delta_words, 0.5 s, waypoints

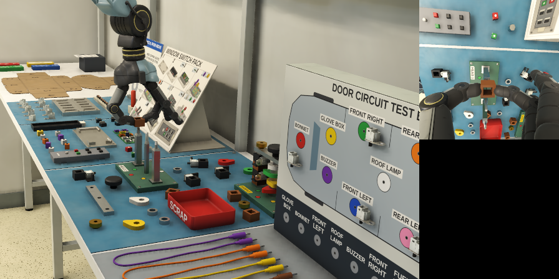R -175 428 1589, 8 100 3, 91 -9 41, 22, tips 0 -26 158, 30 94 176, 0 19 158, -30 103 173. Base. Camera 564, 1 28 96, 100 -4 0

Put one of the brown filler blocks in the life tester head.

R down 34 tipaway 0 close 15t500515491i500500500m500480491r500505497 B500500500
